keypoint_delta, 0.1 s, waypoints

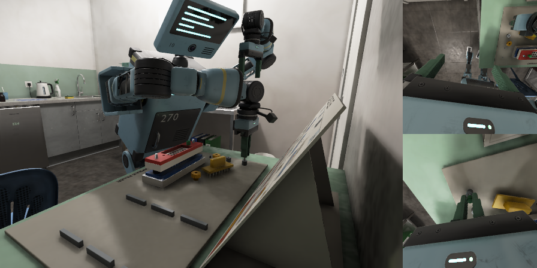R 155 230 707, 0 100 0, -51 0 -86, 12. L 204 -40 939, 0 100 0, -71 0 -70, 110. Base. Camera 282, 0 23 97, 100 -2 0

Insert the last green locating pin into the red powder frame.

R485438494495500488507500509 L500500499 B501500500
